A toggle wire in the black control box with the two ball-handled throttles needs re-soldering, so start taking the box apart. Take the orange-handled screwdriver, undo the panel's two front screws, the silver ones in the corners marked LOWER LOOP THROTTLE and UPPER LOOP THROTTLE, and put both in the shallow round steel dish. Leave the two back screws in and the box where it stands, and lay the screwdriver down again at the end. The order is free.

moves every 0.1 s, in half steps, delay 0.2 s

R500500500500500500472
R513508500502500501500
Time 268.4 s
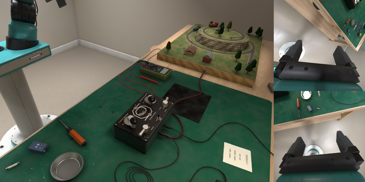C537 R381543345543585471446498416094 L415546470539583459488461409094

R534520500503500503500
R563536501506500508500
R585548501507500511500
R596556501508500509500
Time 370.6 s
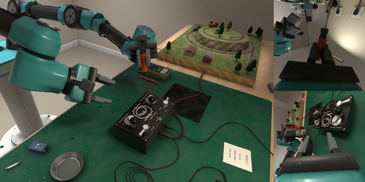C537 R487578354581550531488566426045 L512567382499503400599484498017

L507502498497474503500
L509502499494466505500
L508502500494460505500
L508502500494458505500
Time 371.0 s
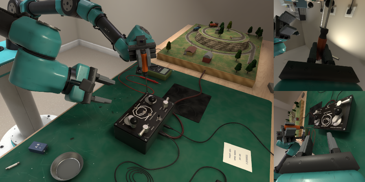C537 R487578354581550531488566426045 L513567382516500401598487516017

L508502502494458506500
L510502503494460506500
L510502503494460506500
L510502503494458506500
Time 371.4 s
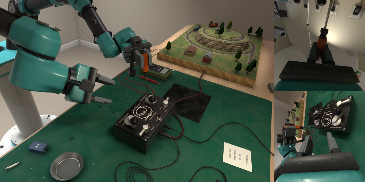C537 R487578354581550531488566426045 L515567383548497412587492548017

L507504504494458506500
L507504504494458506500
L507504504494458506500
L507504504494458506500
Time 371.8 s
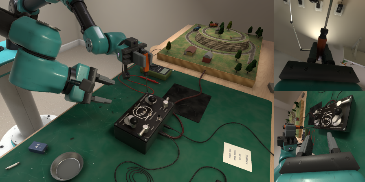C537 R487578354581550531488566426045 L516567384572496431569499572017

L506504506491456508500
L506504508491452508500
L506504508491448508500
L506504508491446508500
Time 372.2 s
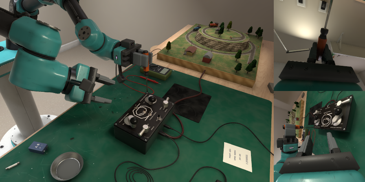C537 R487578354581550531488566426045 L517567386589496455545505589017

L504506508491452508500
L502504507492460506500
L500498506495476503500
L499490502
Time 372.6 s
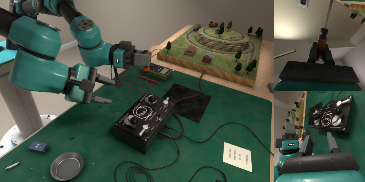C537 R487578354581550531488566426045 L518568388600500490510512599017

L501486498501512498500
L500490494506530495500
L500496494508542494500
L495500490509550492500
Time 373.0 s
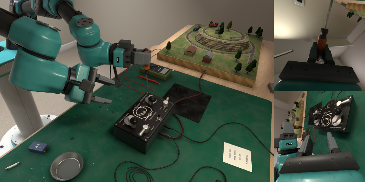C537 R487578354581550531488566426045 L518566387597498477523510597017

L495498490509552492500
L496500492508548494500
L496500492506544494500
L495500494506542494500
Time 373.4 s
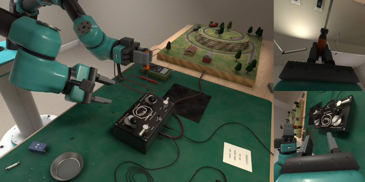C537 R487578354581550531488566426045 L517566385585496447553503585017

L494500494506538494500
L494498494506538494500
L495498494506538494500
L495498496506538494500
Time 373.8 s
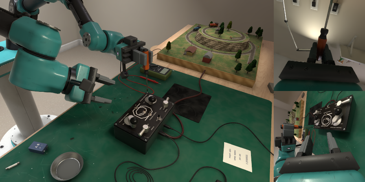C537 R487578354581550531488566426045 L516566384565497424576496565017

L493500496504538493500
L493500496504540495500
L492500498504542495500
L492500500504540493500
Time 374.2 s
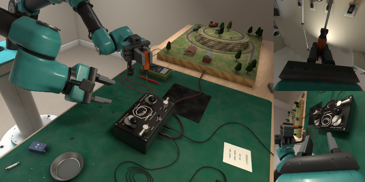C537 R487578354581550531488566426045 L514566382540499408591491540017

L492502498506542494500
L492502498506542494500
L493504502504532495500
L495504503501522496500
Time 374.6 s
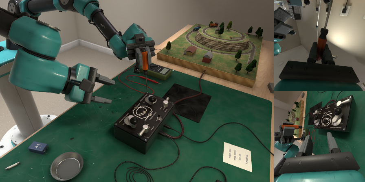C537 R487578354581550531488566426045 L512566382508503400599486507017

L497506501
L499514502501504498500
L500506500
hold
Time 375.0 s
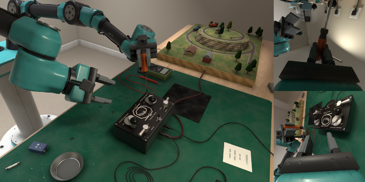C537 R487578354581550531488566426045 L512567382501504400599484500017

L500504500500500500500
hold
hold
L503504497499494502500
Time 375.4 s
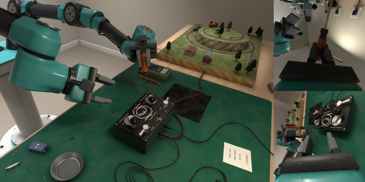C537 R487578354581550531488566426045 L512568382500503400599484500017

L505502497499486502500
L507502498497474503500
L508502500494464505500
L508502500494460505500
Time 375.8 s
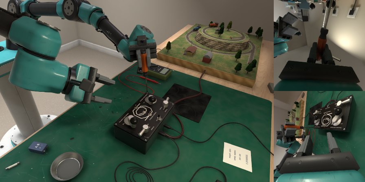C537 R487578354581550531488566426045 L513567382514501401598486514017

L510502501494460506500
L510502501494458506500
L508502502494458506500
L508502502494460505500
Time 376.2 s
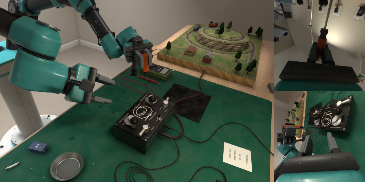C537 R487578354581550531488566426045 L515567383539499408592491539017

L507504504494460505500
L507504504494460506500
L507504504494460506500
L507504504494460506500
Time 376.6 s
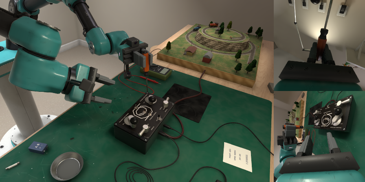C537 R487578354581550531488566426045 L516567384564496423577496564017

L507504504494458506500
L506504506494458506500
L505504506492454506500
L506504508491448508500
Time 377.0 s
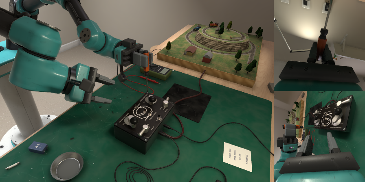C537 R487578354581550531488566426045 L517568385584497446554503584017

L506504508491446508500
L503504509492452506500
L501504509492460506500
L501498504494474505500
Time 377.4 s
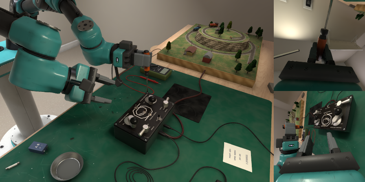C537 R487578354581550531488566426045 L518568387598500481519510598017

L499490502
L499486497501510498500
L498490493504528495500
L498496493508540494500
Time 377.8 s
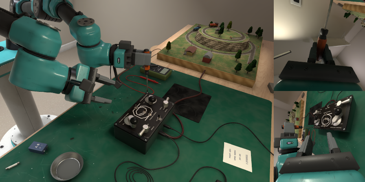C537 R487578354581550531488566426045 L518566387599501489511512599017

L499498491509548492500
L496500492509552492500
L496502492508548494500
L494498492508542494500
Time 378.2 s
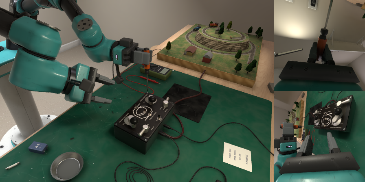C537 R487578354581550531488566426045 L517566386589497455545505589017

L494498494506540494500
L495500494506540495500
L495500494506538495500
L495498494506538494500
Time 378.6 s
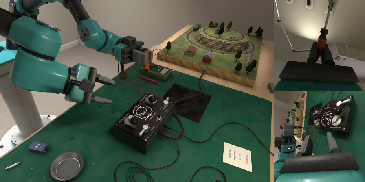C537 R487578354581550531488566426045 L516566384569498427573498569017

L495500496504538493500
L493500496504538493500
L493500496504540493500
L492500498506540494500
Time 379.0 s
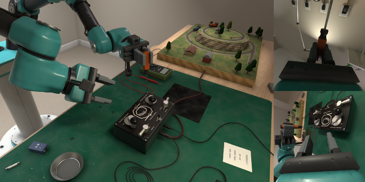C537 R487578354581550531488566426045 L515566383549498413587493549017

L492500498506540494500
L492500498504542493500
L492504500504542493500
L493502502504536495500
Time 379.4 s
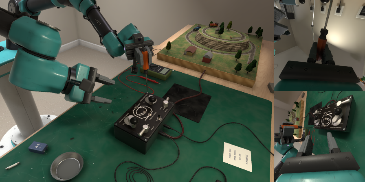C537 R487578354581550531488566426045 L513566382520502402597487520017

L496502501503526497500
L497502501501514498500
L497500501
hold
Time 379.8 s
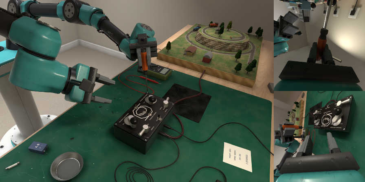C537 R487578354581550531488566426045 L512566382501504400599485500017

hold
L500500500
L500504500
L500512500
L500514500
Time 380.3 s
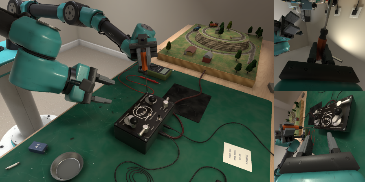C537 R487578354581550531488566426045 L512566382501504400599484500017

hold
hold
L504504501497496501500
L506502502493488502500
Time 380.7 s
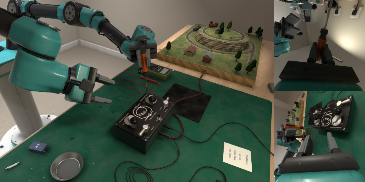C537 R487578354581550531488566426045 L512568382501504400599484500017

L506502502493476502500
L506502500494464505500
L508502500494458506500
L506502502494458506500
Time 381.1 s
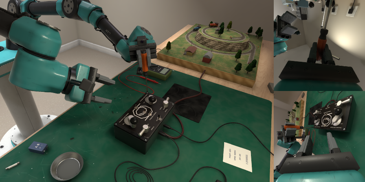C537 R487578354581550531488566426045 L513568383514499401598486514017

L506502502494458506500
L508504502494458506500
L508504502494458506500
L508504502494456506500
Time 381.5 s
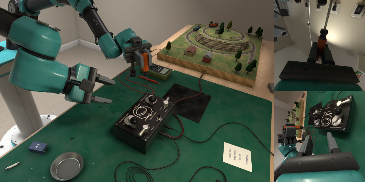C537 R487578354581550531488566426045 L514568383543495410590491544017

L507504504493456508500
L505504504493458508500
L505504504493458508500
L505504506494456506500
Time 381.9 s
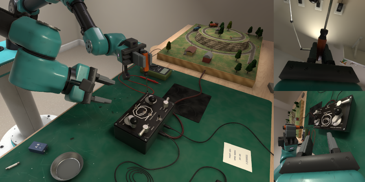C537 R487578354581550531488566426045 L516568385569494428572498570017

L505504506493454508500
L506504506491450508500
L504504508491446510500
L502506507491448508500
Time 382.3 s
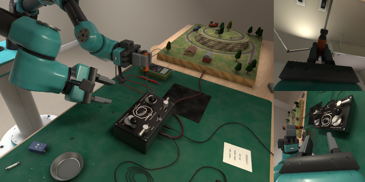C537 R487578354581550531488566426045 L517568386589495455545505589017

L502506507492454506500
L500500506494468505500
L499492504497486503500
L500488500500504500500
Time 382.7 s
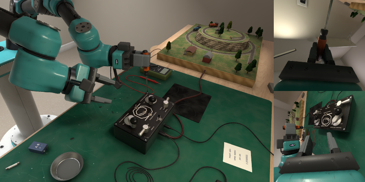C537 R487578354581550531488566426045 L517568387600498491509512599017

L501490498503522497500
L499496496506536495500
L498496493506548494500
L497498491509552492500
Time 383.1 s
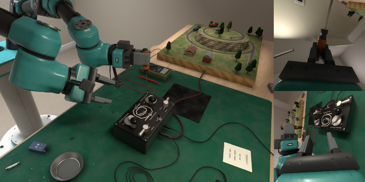C537 R487578354581550531488566426045 L517566387597497477523509597017

L496500492509550492500
L496500492508548494500
L495500494508544494500
L495500496506540494500
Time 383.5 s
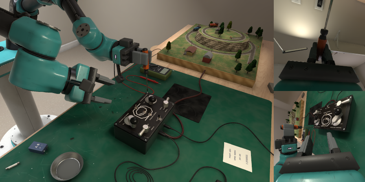C537 R487578354581550531488566426045 L516566385584495446555503584017

L495500494504540493500
L495498494506540494500
L495500496506540494500
L494498498504540493500
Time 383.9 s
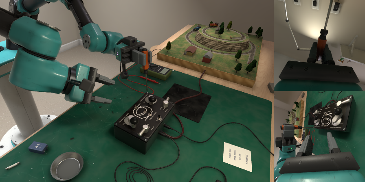C537 R487578354581550531488566426045 L515566384563495422578496563017

L495502496504540493500
L493500496506542494500
L492500498506542494500
L494500500504542493500
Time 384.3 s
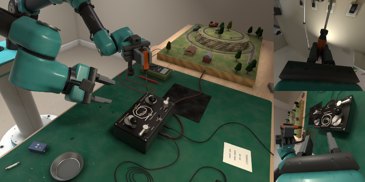C537 R487578354581550531488566426045 L514566383534498406594490534017

L494502500504542493500
L496504501504534495500
L497504503503522497500
L497508501501512498500
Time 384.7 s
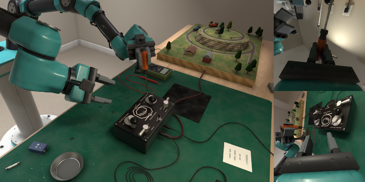C537 R487578354581550531488566426045 L513566383508501400599485508017

L499512502
L500510500
hold
hold
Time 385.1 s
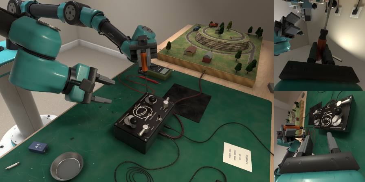C537 R487578354581550531488566426045 L512568383500501400599484500017

hold
L503504497500494500500
L505504497499486502500
L505502497497474503500
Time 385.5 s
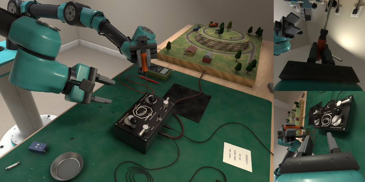C537 R487578354581550531488566426045 L512568383501501400599484500017

L507502498494464505500
L508502500494460506500
L508502500494458506500
L506502500494458506500
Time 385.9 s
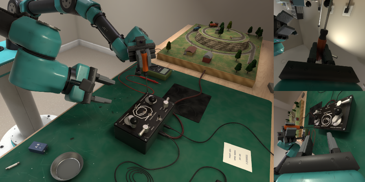C537 R487578354581550531488566426045 L513568383521498402597487521017

L506504502494456506500
L508504502494458506500
L508504502494458506500
L507504504494458506500
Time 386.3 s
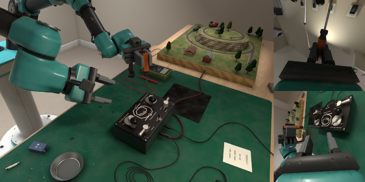C537 R487578354581550531488566426045 L515568384550495413586493550017

L505504504494458506500
L505504504493456508500
L505504506493456508500
L505504506491454508500
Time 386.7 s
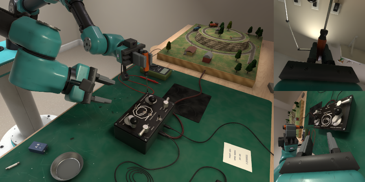C537 R487578354581550531488566426045 L516568385574494433567499574017

L505504506491448508500
L504504508491446508500
L502504507491450508500
L502504507492454506500
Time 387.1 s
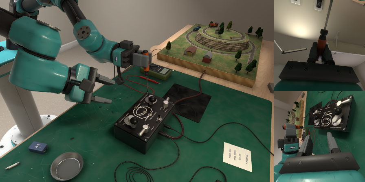C537 R487578354581550531488566426045 L517568386593496464536507593017

L500502506494466505500
L499494504497484503500
L498488499500502500500
L497488495503520497500
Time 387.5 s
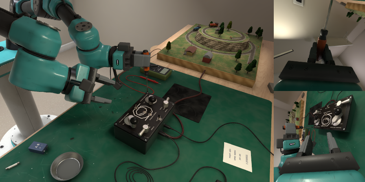C537 R487578354581550531488566426045 L517568388600499492508513599017

L500494494506536495500
L500498494508546494500
L496498492509552492500
L494500492509552492500
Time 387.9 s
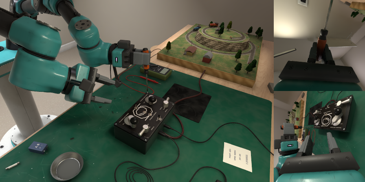C537 R487578354581550531488566426045 L517566387596497473527509596017

L495500494508548494500
L495500494508544494500
L495500494506542494500
L495500494506540494500
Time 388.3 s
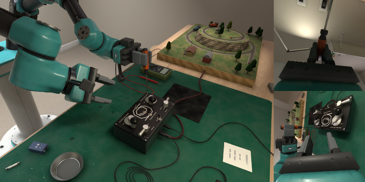C537 R487578354581550531488566426045 L516566385579495440561501580017

L495498494506538494500
L495498496504540493500
L495500496504540493500
L495500496506540494500
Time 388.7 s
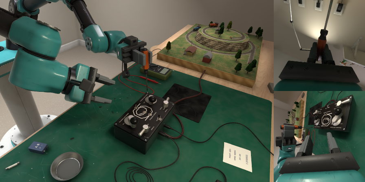C537 R487578354581550531488566426045 L515566384555496416583494555017

L492500498504542493500
L494500500504542493500
L494502498504542493500
L494502498504542493500
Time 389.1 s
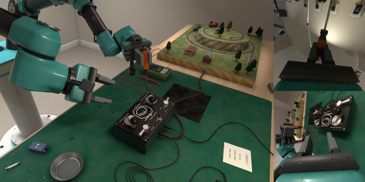C537 R487578354581550531488566426045 L514566383527499404596489527017

L496502501504534495500
L495502503503524497500
L496506501501514498500
L500514500
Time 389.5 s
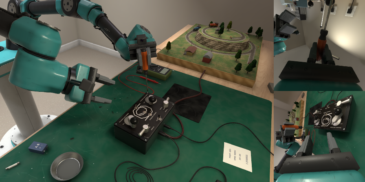C537 R487578354581550531488566426045 L512566383504502400599485504017

L500510500
hold
hold
L503504499500494500500
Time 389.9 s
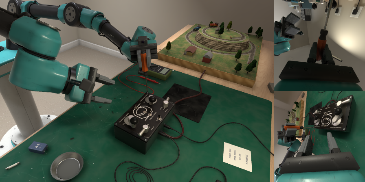C537 R487578354581550531488566426045 L512568383500501400599484500017

L505502497499486502500
L505502497497474503500
L507502498494464505500
L508502500494460506500
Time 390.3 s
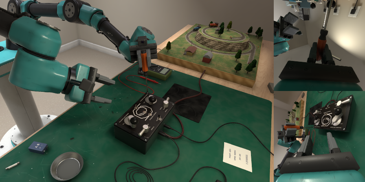C537 R487578354581550531488566426045 L513568383507501400599485507017

L508502500494458506500
L506502500494458506500
L506502502494458506500
L508502502494458506500
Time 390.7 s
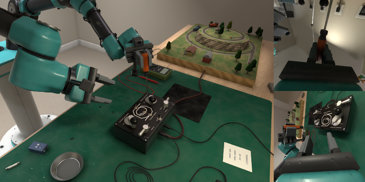C537 R487578354581550531488566426045 L514568383540497408591491540017

L508502502494458506500
L505504504492458506500
L505504504492458506500
L507504504493456508500
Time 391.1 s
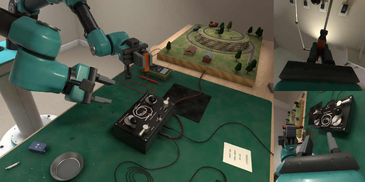C537 R487578354581550531488566426045 L516568384563495422578496563017

L505504504493456508500
L505504506492454506500
L505504506491450508500
L506504508491446508500
